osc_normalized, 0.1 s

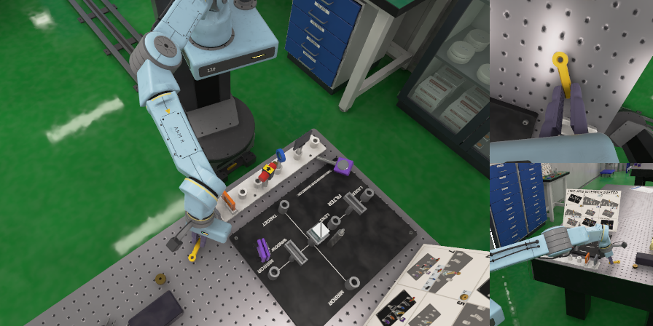R 739 -294 16, 24 -24 -94, -70 -71 0, 11. Camera 1010 -309 860, -44 22 -87, 40 92 3

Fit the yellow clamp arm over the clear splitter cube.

[0.023, 0.012, 0.008, -0.002, 0.000, 0.210, 1.00]
